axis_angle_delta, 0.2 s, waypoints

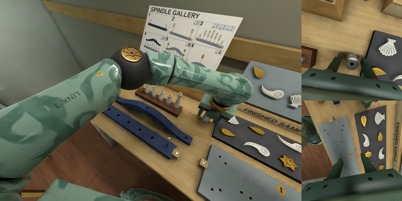R 322 -318 202, 0 0 -100, 93 -37 0, 54. L 500 -173 32, 17 -6 -98, -34 -94 0, 56. Base. Head 13 50. Camera 194 17 451, 63 14 -76, 22 -98 0

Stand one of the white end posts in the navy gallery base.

right rotation: 0.93 -0.33 -0.15 0.1
left position: 0.0 0.0 0.0; rotation: -0.98 -0.19 0.07 0.3
base: 0.0 0.0 0.0
